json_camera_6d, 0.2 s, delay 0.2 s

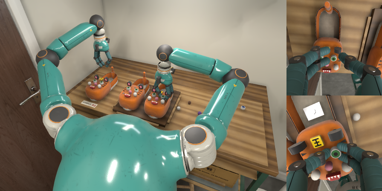R 98 3 895, 3 78 63, 76 39 -52, 10, tips 0 -14 144, 12 13 145, -12 14 145. L -226 -181 1027, 2 78 62, 91 24 -33, 16, tips 0 17 146, 12 -16 147, -12 -16 146. Base. Camera 678, -3 -78 -62
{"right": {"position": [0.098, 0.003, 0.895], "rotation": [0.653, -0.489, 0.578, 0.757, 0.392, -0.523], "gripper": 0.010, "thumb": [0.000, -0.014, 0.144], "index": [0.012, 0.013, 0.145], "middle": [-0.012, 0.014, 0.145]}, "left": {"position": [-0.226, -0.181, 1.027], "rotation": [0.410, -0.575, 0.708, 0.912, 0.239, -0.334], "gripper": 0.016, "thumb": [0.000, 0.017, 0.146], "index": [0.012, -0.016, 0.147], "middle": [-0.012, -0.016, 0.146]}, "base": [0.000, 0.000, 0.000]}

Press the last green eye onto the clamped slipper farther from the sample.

{"right": {"position": [0.099, 0.002, 0.892], "rotation": [0.652, -0.486, 0.582, 0.757, 0.388, -0.525], "gripper": 0.000, "thumb": [0.000, 0.005, 0.135], "index": [0.012, -0.002, 0.140], "middle": [-0.012, -0.003, 0.139]}, "left": {"position": [-0.226, -0.182, 1.028], "rotation": [0.410, -0.575, 0.708, 0.912, 0.239, -0.334], "gripper": 0.016, "thumb": [0.000, 0.017, 0.146], "index": [0.012, -0.016, 0.147], "middle": [-0.012, -0.016, 0.146]}, "base": [0.000, 0.000, 0.000]}
